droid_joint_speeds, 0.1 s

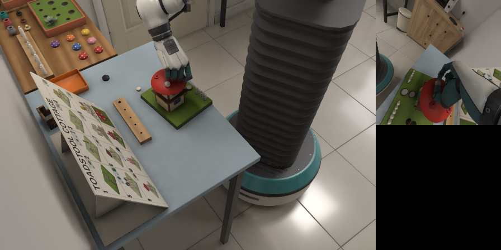R joints 5 39 118 68 -86 -37, 402 -272 932, 0 0 -100, 49 87 0, 4, tips 18 33 106, 21 59 107, 7 45 63, -10 43 57, -22 41 51. Torso joints 402. Base. Camera 1043 107 1684, -52 -29 -80, -46 89 -2

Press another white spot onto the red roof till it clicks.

[0.00, -0.02, -0.03, -0.02, 0.00, -0.03, 1.00, 0.000, 0.011, 0.000, 0.002, -0.012, 0.001, 0.000, 0.000, 0.000, 0.001, -0.001, -0.012, 0.000, 0.000, 0.000, 0.000, 0.000, 0.000, 0.00]
